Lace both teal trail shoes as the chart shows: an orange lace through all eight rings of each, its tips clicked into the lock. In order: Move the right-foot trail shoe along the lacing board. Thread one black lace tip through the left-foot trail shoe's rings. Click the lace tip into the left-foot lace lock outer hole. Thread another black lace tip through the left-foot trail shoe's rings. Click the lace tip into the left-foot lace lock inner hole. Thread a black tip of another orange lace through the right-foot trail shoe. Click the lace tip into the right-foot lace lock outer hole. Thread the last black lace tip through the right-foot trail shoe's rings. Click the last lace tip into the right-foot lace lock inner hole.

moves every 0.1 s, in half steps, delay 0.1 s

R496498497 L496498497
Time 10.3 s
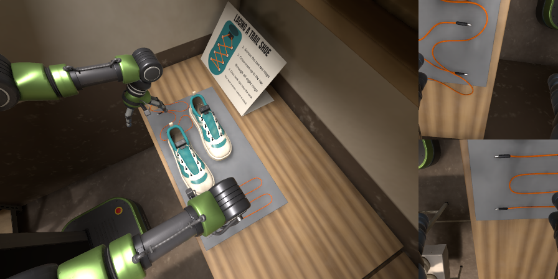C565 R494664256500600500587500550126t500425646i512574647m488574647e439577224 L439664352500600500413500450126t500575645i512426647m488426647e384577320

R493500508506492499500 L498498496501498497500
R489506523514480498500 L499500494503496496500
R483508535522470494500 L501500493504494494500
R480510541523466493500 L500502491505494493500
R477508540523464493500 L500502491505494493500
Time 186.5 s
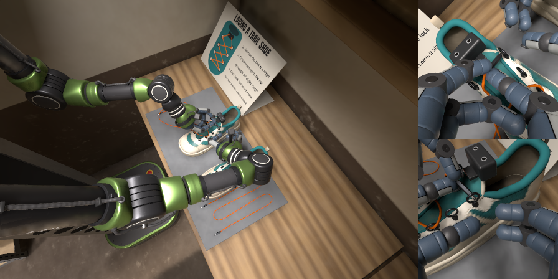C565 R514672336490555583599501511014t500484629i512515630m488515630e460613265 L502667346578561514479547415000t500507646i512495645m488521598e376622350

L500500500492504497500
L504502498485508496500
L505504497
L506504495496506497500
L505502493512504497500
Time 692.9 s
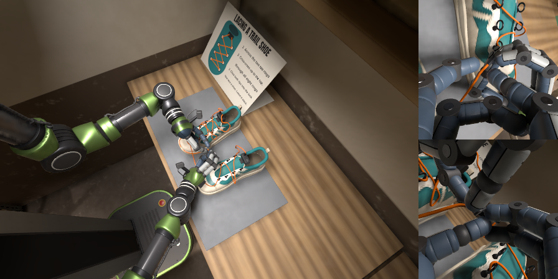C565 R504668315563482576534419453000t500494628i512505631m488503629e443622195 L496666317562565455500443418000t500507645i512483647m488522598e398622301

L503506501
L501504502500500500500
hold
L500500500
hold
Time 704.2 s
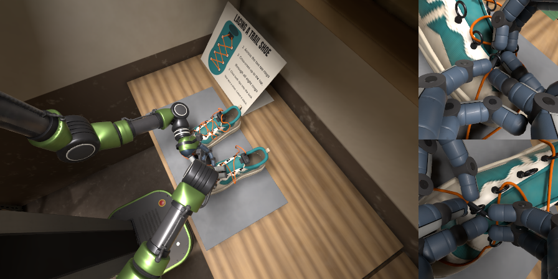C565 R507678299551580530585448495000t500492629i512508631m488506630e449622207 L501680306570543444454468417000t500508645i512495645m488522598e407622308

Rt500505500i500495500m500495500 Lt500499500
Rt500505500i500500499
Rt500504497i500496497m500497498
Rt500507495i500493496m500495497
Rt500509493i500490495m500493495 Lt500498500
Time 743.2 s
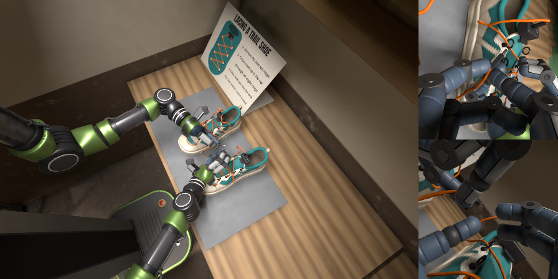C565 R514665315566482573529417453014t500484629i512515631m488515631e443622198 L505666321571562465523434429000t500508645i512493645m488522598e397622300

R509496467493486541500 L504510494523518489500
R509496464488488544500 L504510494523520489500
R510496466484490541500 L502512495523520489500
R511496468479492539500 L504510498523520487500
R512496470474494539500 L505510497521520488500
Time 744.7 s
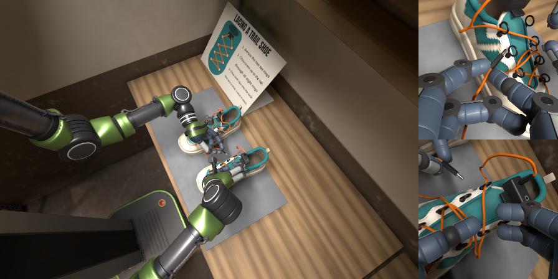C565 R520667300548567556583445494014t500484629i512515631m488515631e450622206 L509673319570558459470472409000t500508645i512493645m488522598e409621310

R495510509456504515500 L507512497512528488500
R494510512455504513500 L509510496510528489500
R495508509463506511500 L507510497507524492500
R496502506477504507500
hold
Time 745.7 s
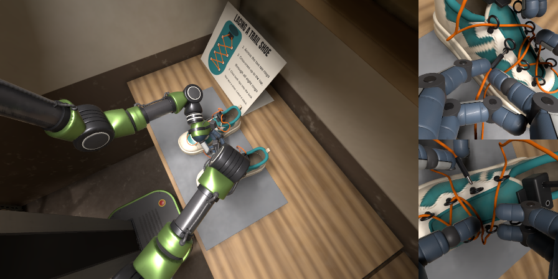C565 R519669302541586529589455508014t500484629i512515631m488515631e459620219 L511675318566556449450482415000t500508645i512493645m488522598e417619315

R500500500 L502498495497500499500
L505496491494500501500
L506496486
L507494483
R498498501497500499500 L507494481
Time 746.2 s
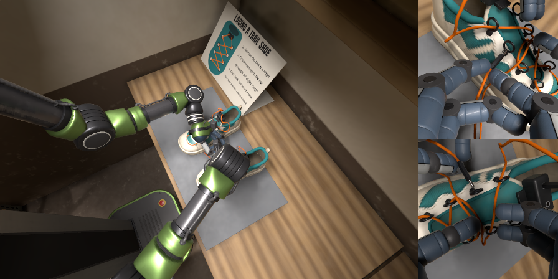C565 R519669302541586529589455508014t500484629i512515631m488515631e459620219 L512675318565555448450479416000t500508645i512493645m488522598e417619315

L507496481499500498500
L505498482492498497500
L503500483483496493500
L502500486475492490500
R500500500 L503500488472490489500
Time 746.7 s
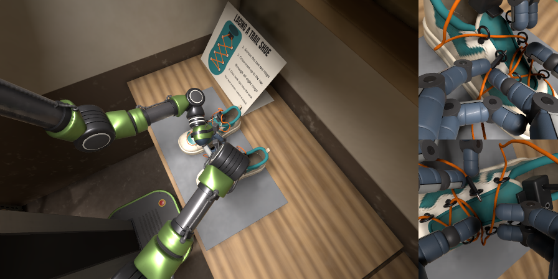C565 R519669302542587528589455508014t500484629i512515631m488515631e459620219 L514675314567550446451475417000t500508645i512493645m488522598e418619314

hold
L500498496489496496500
hold
hold
hold
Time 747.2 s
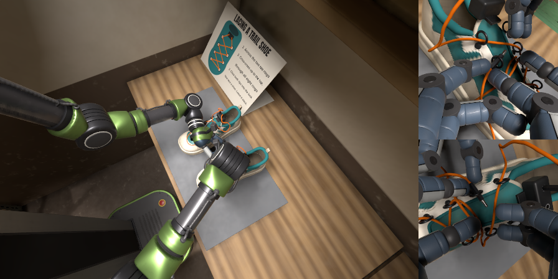C565 R520670302542587528589455508014t500484629i512515631m488515631e460620220 L514675313571541443453468418000t500508645i512494645m488522598e418619315

hold
hold
R496498500497502499500i500499500
R496500502t500503499i500497499m500497499
R495500504496502500500t500502500i500497500m500497500
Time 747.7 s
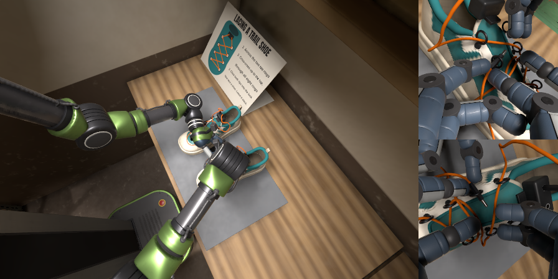C565 R519669302542587527589455508014t500484629i512515631m488515631e460620220 L514675313571541443453468418000t500508645i512494645m488522598e418619315

R495502504t500503499i500497499m500497499
R495500504496502502500t500499500i500500501m500500501
R495500503t500500501i500500501m500500501
R496500502497502499500i500500501
R496502502497502499500i500500499m500499500
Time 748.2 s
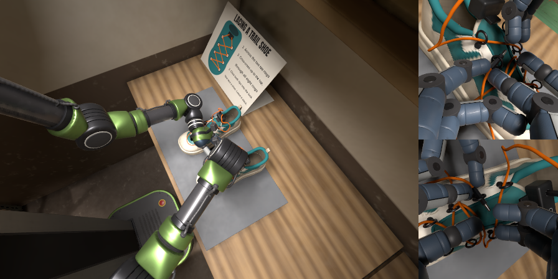C565 R519670304542588524589455508010t500486629i512513631m488513631e460619222 L514675313571541443453468418000t500508645i512494645m488522598e418619315

R497502504496502500500i500500499
R495500504
hold
hold
hold
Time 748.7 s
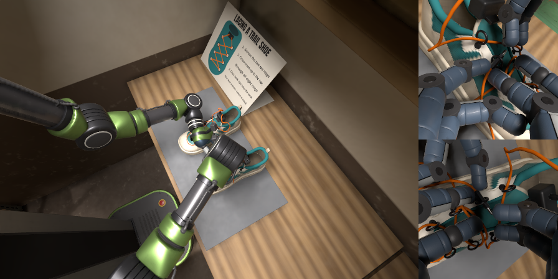C565 R518670304542588522589456508009t500486630i512513630m488512631e461619223 L514675313571541443453468418000t500508645i512494645m488522598e418619315

hold
R500504500
R503508501
R504512503
R505510502
R505508502
R507504501
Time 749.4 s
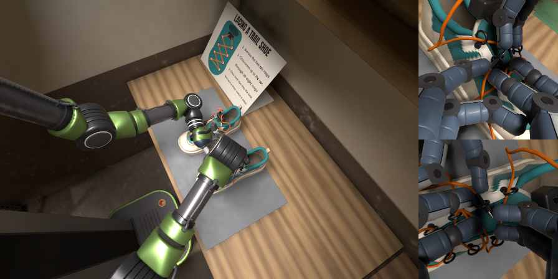C565 R519672305542588522589456508009t500486630i512513630m488512631e461618224 L514675313571541443453468418000t500508645i512494645m488522598e418619315

hold
hold
R500498500
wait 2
Rt500505500i500496501m500495500
hold
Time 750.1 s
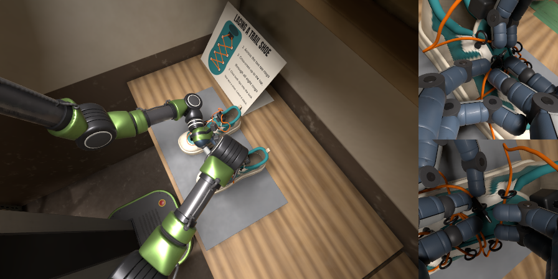C565 R520673305542588522589456508009t500486630i512513630m488512631e462618224 L514675313571541443453468418000t500508645i512494645m488522598e418619315

Rt500505500i500495500m500495500
Rt500505500i500494500m500494500
Rt500505500i500494500m500494500
Rt500505500i500495500m500494500
Ri500499499m500498499
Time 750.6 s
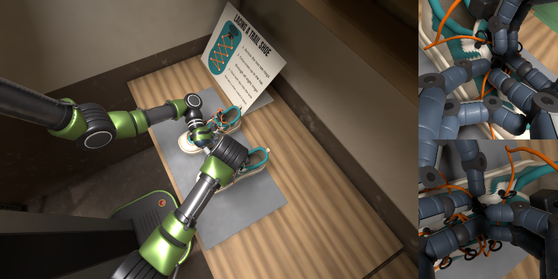C565 R520673305542588522589456508000t500494630i512506632m488504631e462618224 L514675313571541443453468418000t500508645i512493645m488522598e418619315

Rt500504497i500496497m500497498
Rt500507495i500493496m500495496
Rt500508494i500491495m500493496
hold
Lt500499499i500502499
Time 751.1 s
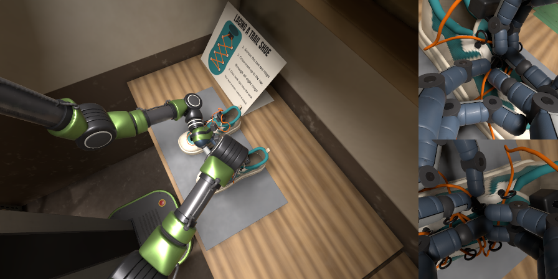C565 R520673305542588522589456508000t500496629i512505632m488503631e462618224 L514675313571541443453468418000t500508645i512494645m488522598e418619315

Rt500505497i500494497m500496498
Rt500504498m500497499 Lt500498499
Ri500495497
Rm500497498 Li500503498
Li500505498
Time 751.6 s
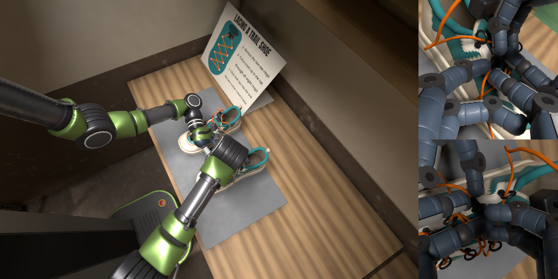C565 R520673305542588522589456508000t500496630i512505632m488502631e462618224 L514675313571541443453468418000t500508645i512494645m488522598e418619315

Lt500506502i500497500
Lt500507502i500497500
Lt500508502
Lt500507502i500496500
Lt500501500i500496501
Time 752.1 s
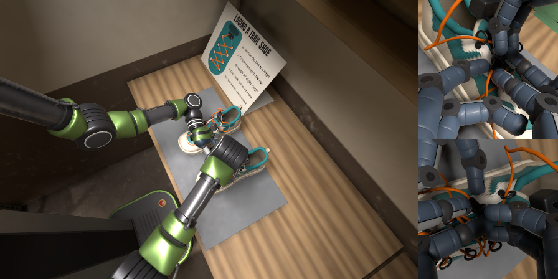C565 R520673306542588522589456508000t500496630i512505632m488503631e462618224 L514675313571541443453468418000t500514646i512492645m488522598e418619315

L498500496t500498499i500495501
Lt500497499i500494501
Li500495501
Li500495501
hold
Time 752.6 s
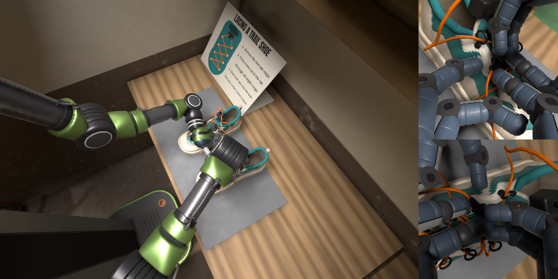C565 R520673305542588522589456508000t500496630i512505632m488503631e462618224 L514675312571541443453468418000t500512645i512485646m488522598e419619315

hold
R502496495499500498500
R506494488496500495500
R508492485495500494500
R510492484493500495500
R509492487493500495500 L499498498
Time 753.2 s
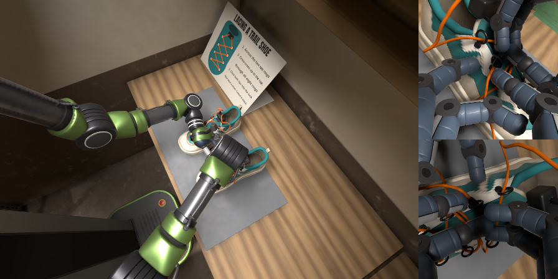C565 R521672304544588520588454509000t500496630i512505632m488503631e462618224 L514675312571541443453468418000t500511645i512482646m488522598e418619315

R509492487492502493500
R507490488493502490500
R506488488493502486500
R503488488502504477500
R498488487512506470500
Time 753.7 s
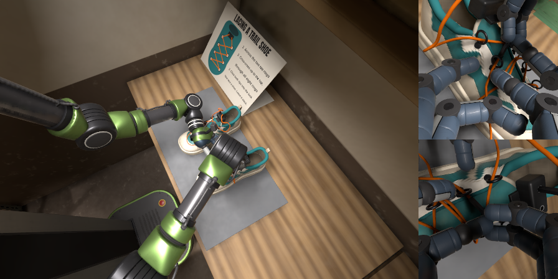C565 R523670302549586515586449511000t500496630i512505632m488503631e461618224 L514675312571541443453468418000t500511645i512482646m488522598e419619315

R495490485521506465500 L494494501
R496488487523506465500 L490490503
R496488487525504464500 L487484504
R498488486525504464500 L485482505
R498488486525504464500t500505497i500495497m500496498 L487480502503498496500
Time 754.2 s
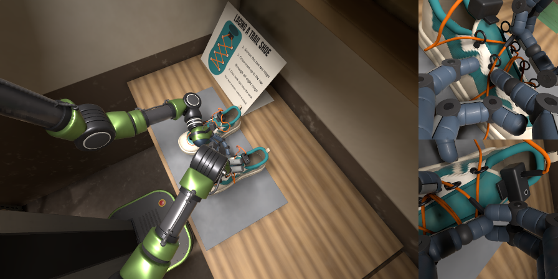C565 R523668300568570522572430500000t500496629i512505632m488503631e453621213 L513674313571541443453468418000t500511645i512482646m488522598e417619315

R498486486525502464500t500505496i500494496m500495497 L490476494503496492500
R498486486526500463500t500504497i500495497m500496498 L497474484504494489500
R498486486526498465500t500503498i500496498m500497498 L499472479505494487500
R498488487522498472500 L501474475504492489500
R497490490515498480500t500504498i500496497m500496498 L503478474502492490500
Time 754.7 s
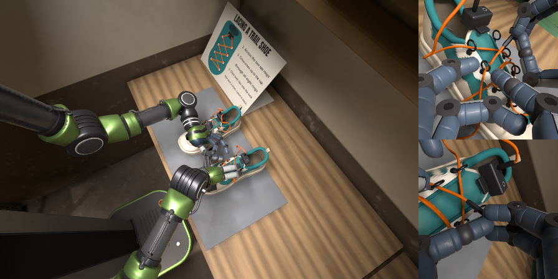C565 R524664297585542533549415483000t500496629i512504631m488503631e444622198 L512668311576538447454473415000t500511645i512482646m488522598e410621310

Rt500503498 L505486473499494494500
R499498498504500494500 L506496475498496496500
L505500482
L502502490499498498500
Rm500497498
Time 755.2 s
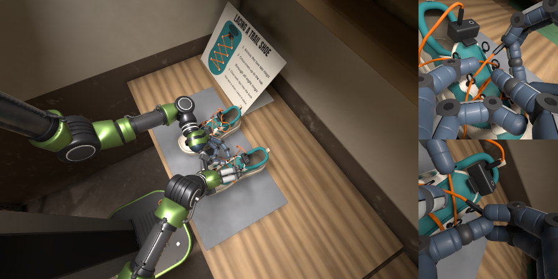C565 R524663296587534535543412479000t500496629i512504631m488503631e443622196 L513666307579536450456475414000t500511645i512482646m488522598e408622307

hold
hold
L505498491500500496500
L513496485501500488500
L517496481501502484500
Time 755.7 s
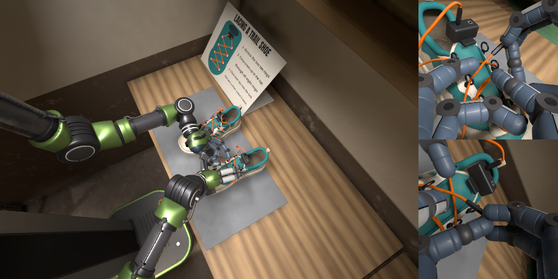C565 R524663296587534535543412479000t500496629i512504631m488503631e443622196 L514666306580534450456475414000t500511645i512482646m488522598e408622307

L517498481501502484500
L517504485
Ri500497498 L515506490502500495500
L511504499
L507502501
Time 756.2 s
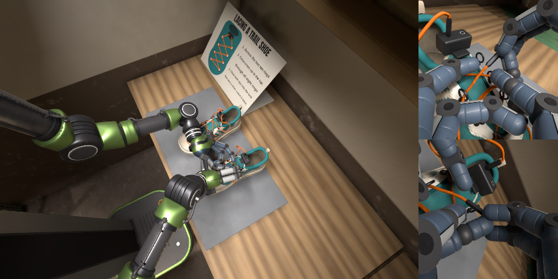C565 R524663296587534535543412479000t500496629i512504631m488503631e443622196 L518667303582528450454480414000t500511645i512482646m488522598e411621308

R497498499
hold
hold
Lt500497500i500503501
Li500504500
hold
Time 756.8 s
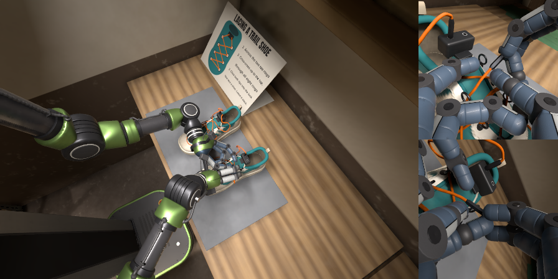C565 R524663296587534535543412479000t500496629i512504631m488503631e443622196 L518667303582528450454480414000t500510645i512483647m488522598e411621308

Li500505499
Li500505499
Li500505499
Li500505499
Li500505499
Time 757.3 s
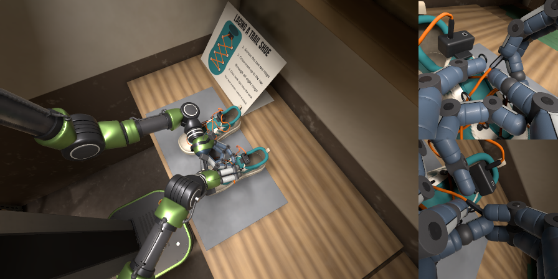C565 R524663296587534535543412479000t500496629i512504631m488503631e443622196 L518667303582528450454480414000t500508645i512491646m488522598e411621308

Li500505499
hold
hold
Rt500502499i500498498m500498499
Rt500496500i500503499m500504500 Li500502499
Rt500490500i500509499m500510500
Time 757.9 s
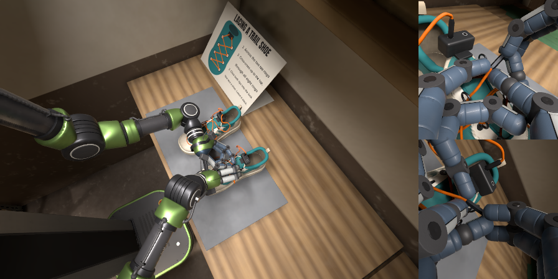C565 R524663296587534535543412479000t500496629i512504631m488503631e443622196 L518667303582528450454480414000t500508645i512494645m488522598e411621308

Rt500488501i500510500m500510500
Ri500509500m500509500
hold
hold
hold
